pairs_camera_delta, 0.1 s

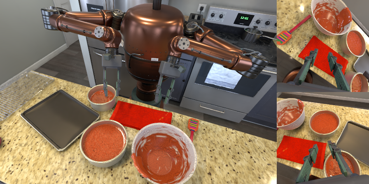R -134 -1 764, -3 99 14, -98 0 -21, 41. L 119 34 763, -22 95 23, -96 -17 -22, 41. Camera 712, 4 -72 -70

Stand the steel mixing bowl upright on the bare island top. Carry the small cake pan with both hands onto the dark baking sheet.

R: position x=-61 y=-23 z=+36 rotation rx=+2.5 ry=+6.3 rz=+1.5 | L: position x=-64 y=-21 z=+21 rotation rx=-0.6 ry=+4.7 rz=+0.9
